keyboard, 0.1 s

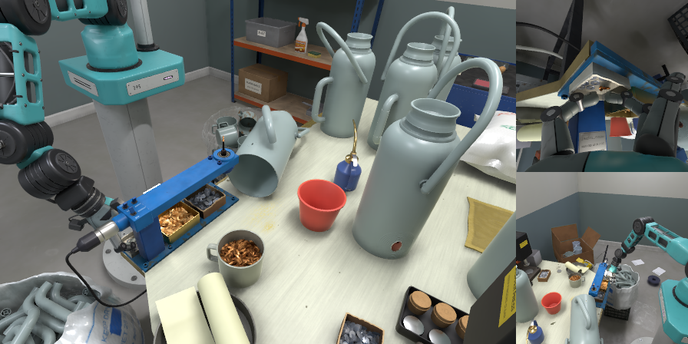R -252 543 451, 52 85 6, -6 -3 100, 7, tips 0 -12 108, 19 82 112, 0 10 109, -19 82 112. Camera 565, 3 60 80, 100 -4 0

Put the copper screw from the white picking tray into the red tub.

> f1 index 0 1 -1 ring 0 1 -1
